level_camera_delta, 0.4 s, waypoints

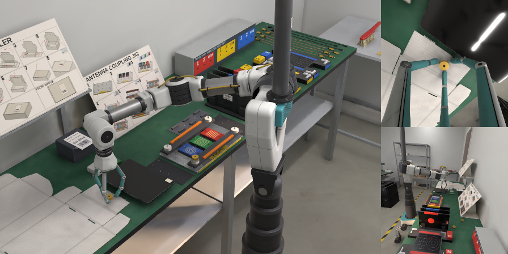R -310 1361 1595, 0 100 0, 83 0 -56, 36, tips 0 -24 200, 21 13 200, -21 12 200. Base. Camera 1368, 0 55 84, 100 0 0

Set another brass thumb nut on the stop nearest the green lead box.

R500501500500500500490t500506500i495497500m505497500 B500500500
